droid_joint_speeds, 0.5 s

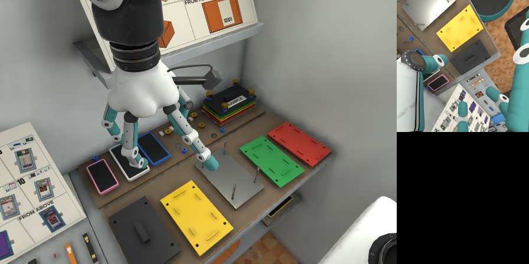R joints -26 3 108 0 69 -64, 462 200 348, 0 0 -100, 0 100 0, 82, tips 0 -49 147, 113 -37 129, 29 40 147, -29 40 147, -113 -37 129. Torso joints 741. Base. Camera 186 309 648, 57 -42 -70, -60 -80 -1

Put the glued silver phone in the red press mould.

[0.00, 0.00, 0.00, 0.00, 0.01, 0.00, 0.48, 0.000, 0.000, 0.000, 0.000, 0.000, 0.000, 0.000, 0.000, 0.000, 0.000, 0.000, 0.000, 0.000, 0.000, 0.000, -0.092, 0.000, 0.000, 0.000]
